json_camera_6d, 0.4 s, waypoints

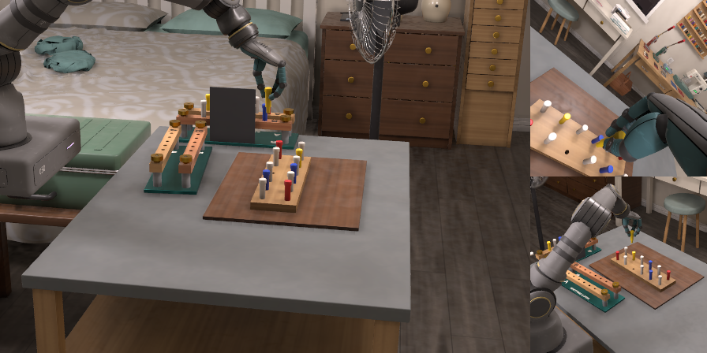R 9 -173 1830, -2 94 35, 94 14 -31, 4, tips 13 29 104, 18 43 105, 4 48 105. Base. Camera 662, 2 -94 -34
{"arm": {"position": [0.009, -0.173, 1.830], "rotation": [0.338, -0.323, 0.884, 0.941, 0.135, -0.311], "gripper": 0.004, "thumb": [0.013, 0.029, 0.104], "index": [0.018, 0.043, 0.105], "middle": [0.004, 0.048, 0.105]}, "base": [0.000, 0.000, 0.000]}

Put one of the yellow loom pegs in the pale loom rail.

{"arm": {"position": [-0.088, -0.145, 1.838], "rotation": [0.375, -0.313, 0.873, 0.927, 0.148, -0.345], "gripper": 0.000, "thumb": [0.013, 0.037, 0.102], "index": [0.017, 0.039, 0.103], "middle": [0.004, 0.044, 0.103]}, "base": [0.000, 0.000, 0.000]}
